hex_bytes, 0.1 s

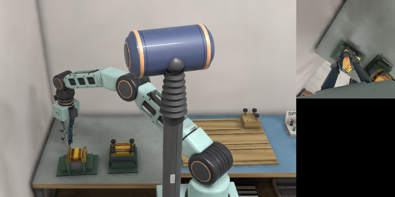R -345 1055 1411, -5 100 -2, 60 5 80, 21. Base. Camera 1170, 0 52 85, 100 1 0

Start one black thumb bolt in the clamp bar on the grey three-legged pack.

800803822800800800E8D800800800
